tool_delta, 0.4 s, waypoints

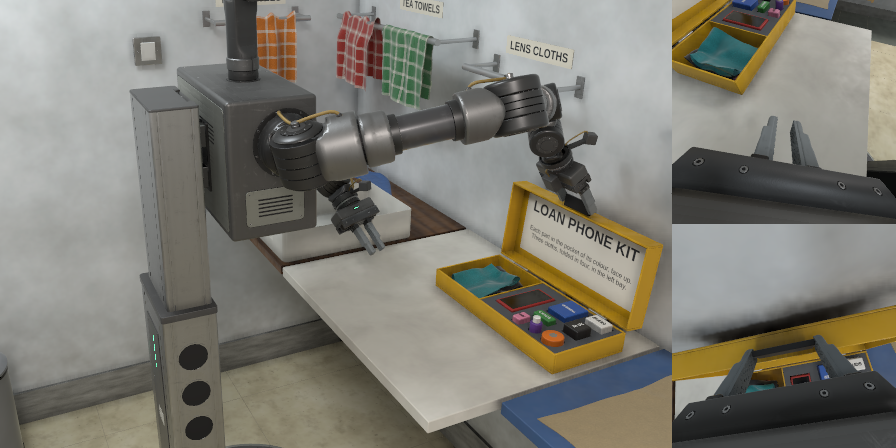R 549 600 1539, 51 82 25, 44 0 -90, 80. L 103 765 1642, 52 66 -53, -78 14 -61, 20. Base. Camera 1648, 0 39 92, 100 -1 0

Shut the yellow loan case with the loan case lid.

R479500484500500500496 L500500500 B500500500
